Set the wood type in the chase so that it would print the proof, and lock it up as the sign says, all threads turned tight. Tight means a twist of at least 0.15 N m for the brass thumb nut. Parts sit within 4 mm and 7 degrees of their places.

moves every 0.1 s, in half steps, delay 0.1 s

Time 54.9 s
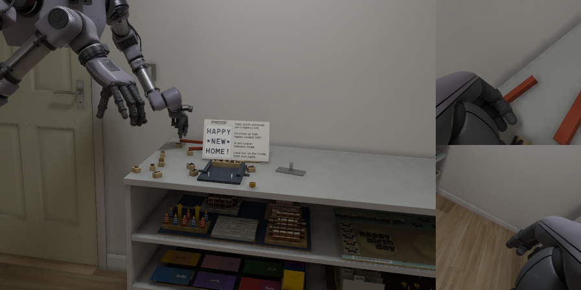C515 R442553501500600500591500458096t515488623i526605624m505606625r484606622l460602603e355549492 L460622745500600504479504402028t515474624i522432625m505431625r489460566l473462560e399516728

L534520609496500500500
L535528597496500500500
L528528569
L517518540
L506510517
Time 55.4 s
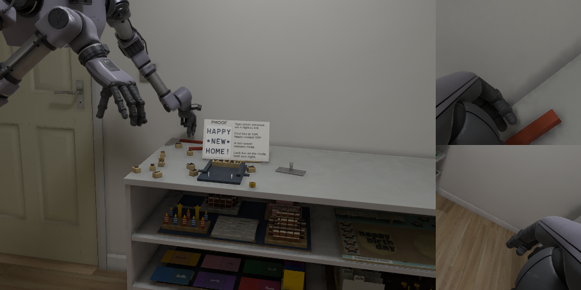C515 R442553501500600500591500458096t515488623i526605624m505606625r484606622l460602603e355549492 L468628769500600500480500402028t515474624i522432625m505431625r489460566l473462560e405522725

hold
hold
L500502498500500500500
hold
hold
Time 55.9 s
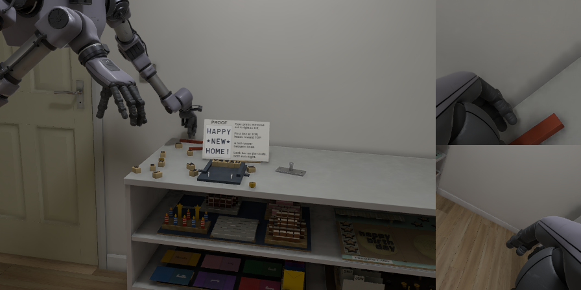C515 R442553501500600500591500458096t515488623i526605624m505606625r484606622l460602603e355549492 L468629770500600500480500402028t515474624i522432625m505431625r489460566l473462560e406525724

L502504500
L502508500500502500500
L502516500
L502522502
L500526500
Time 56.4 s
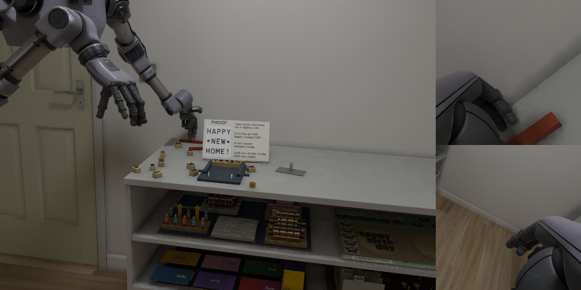C515 R442553501500600500591500458096t515488623i526605624m505606625r484606622l460602603e355549492 L469631770500600500479500402028t515474624i522432625m505431625r489460566l473462560e406528722

L500524500t500498500i500501500m500501500
L500518500t500495500i500504500m500504500
L502512498t500495500m500504500
Lt500495500i500504500m500504500
L498502500t500496500i500504500m500504500
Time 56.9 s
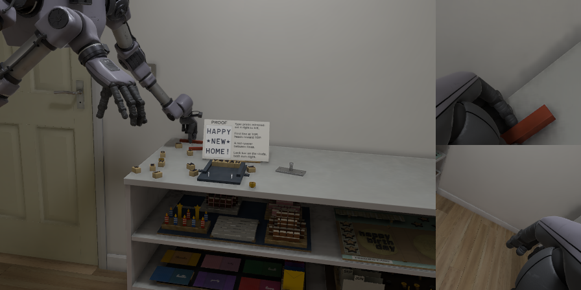C515 R442553501500600500591500458096t515488623i526605624m505606625r484606622l460602603e355549492 L469636770500600500479500402019t515470624i522436625m505435625r489460566l473462560e407535717

Lt500496500i500504500m500504500
Lt500495500i500504500m500505500
L498502498t500499499i500499500m500505500
L494496487t501495498i500501499m500501499r500500499l500500499
L489488469t501490497i500504499m500502498r500500497l500500498
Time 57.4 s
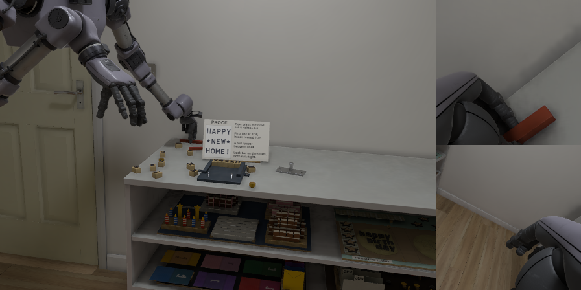C515 R442553501500600500591500458096t515488623i526605624m505606625r484606622l460602603e355549492 L469636770500600500479500402015t515469625i522438625m505440626r489460566l473462560e407535717

L483470441t501485496i499507498m500504497l500500497
L476458414m500506497r500500497
L474450390500498502500r500500497l500500498
L476452376t501488496r500500497l500500498
L486464373m500506498r500500497l500500498
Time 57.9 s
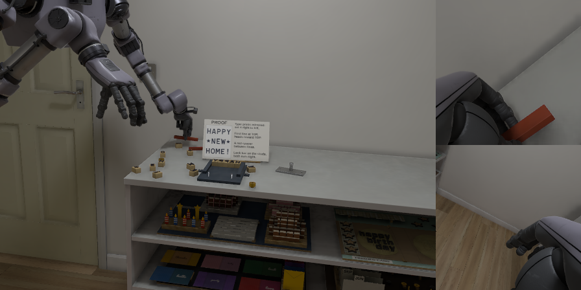C515 R442553501500600500591500458096t515488623i526605624m505606625r484606622l460602603e355549492 L463626750499600501480501402013t515466624i522439625m505439625r489460562l473462556e401521726

L492478374498500502500
L500490377r500499497l500499498
L509498380498498502500
L517502385498498502500
L528502386r500499498l500499498
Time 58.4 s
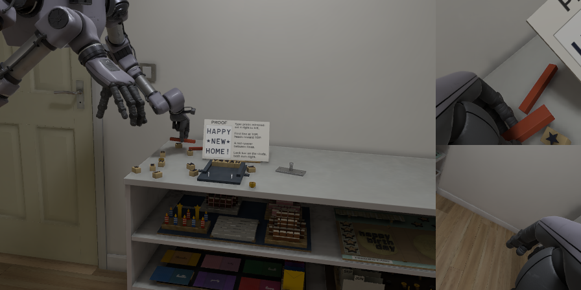C515 R442553501500600500591500458096t515488623i526605624m505606625r484606622l460602603e355550492 L463622718498600501481501402013t515466624i522439625m505439625r488459557l473461553e394529721

L536500393500500502500
L545502394
L555502395500498502500
L560502403
L570500406
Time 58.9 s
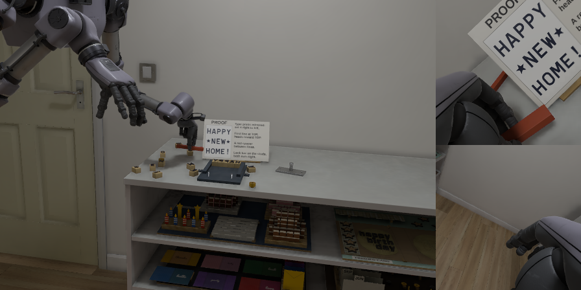C515 R442553501500600500591500458096t515488623i526605624m505606625r484606622l460602603e355550492 L474622690496600501482500402013t515466624i522439625m505439625r488458556l472460552e393557692

L574500409500500502500
L587500410
L591502415
L592510425500498500500
L583520436
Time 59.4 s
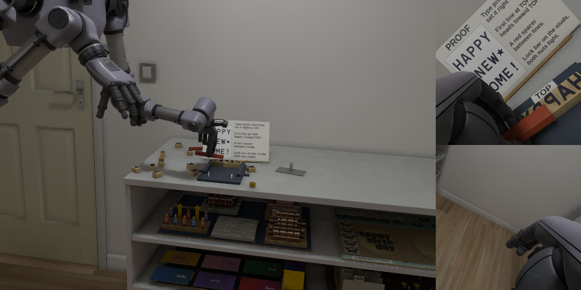C515 R442553501500600500591500458096t515488623i526605624m505606625r484606622l460602603e355550492 L496622666495600501482500402013t515466624i522439625m505439625r488458556l472460552e411568662

L562524457
L537524474500500500500
L517516490
hold
hold
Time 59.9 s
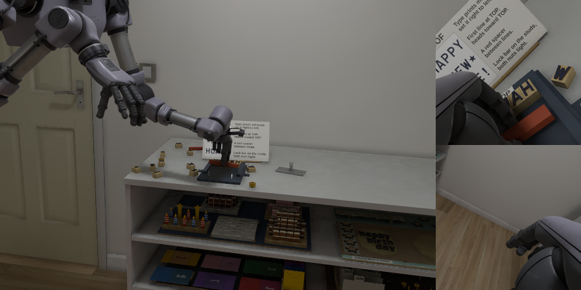C515 R442553501500600500591500458096t515488623i526605624m505606625r484606622l460602603e355550492 L508628658495600501483500402013t515466624i522439625m505439625r488458556l472460552e427566649

hold
L502506500501498506500
L504512500501496510500
L504514500501498510500
L502514500
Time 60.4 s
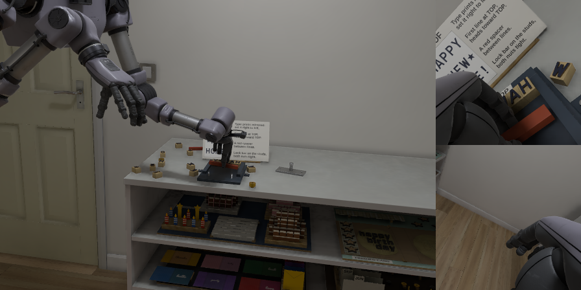C515 R442553501500600500591500458096t515488623i526605624m505606625r484606622l460602603e355549492 L508629658490600501484500401013t515466624i522439625m505439625r488458556l472460552e429566648

L502510500
L506504497
L504504500500500496500
L500504500499500492500
L498506500499500490500t502489497m500507497r500499500l500499499
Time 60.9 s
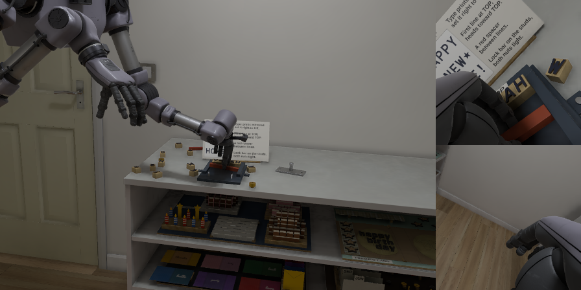C515 R442553501500600500591500458096t515488623i526605624m505606625r484606622l460602603e355549492 L508631658490600501484500401013t514466624i522439625m505439625r488458556l472460552e431565647

L498506500497500492500
L498506500497500494500
L498504500499500494500t501491498i500505499m500505498
L498504500t500497499i500502499m500501499
Lt500500499i500499500m500499500
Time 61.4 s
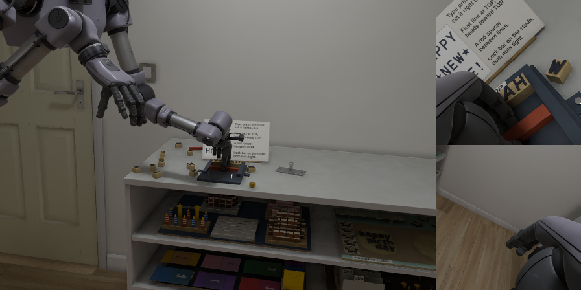C515 R442553501500600500591500458096t515488623i526605624m505606625r484606622l460602603e355549492 L508633658497600500484500401013t515467624i522439625m505439625r488457556l472460551e427566648

Lt500500499
Lt500501500i500499500m500499500
Li500498500m500499500
Lt500503500i500496500m500497500
Lt500504500i500495500m500496500
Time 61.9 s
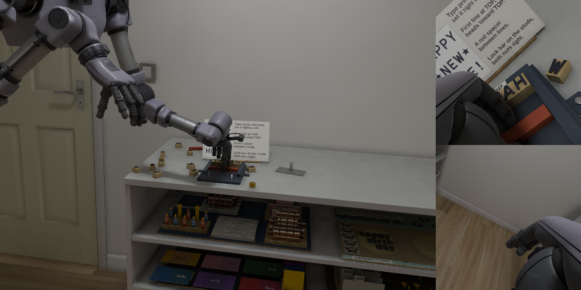C515 R442553501500600500591500458096t515488623i526605624m505606625r484606622l460602603e355549492 L508633658497600500484500401017t515469624i522437625m505437625r488457556l472460551e427566648

Li500497500m500498500
Lt500501500m500499500
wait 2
L498494496517502494500
L497490490537504488500
L494488485549504487500r500502504l500502503
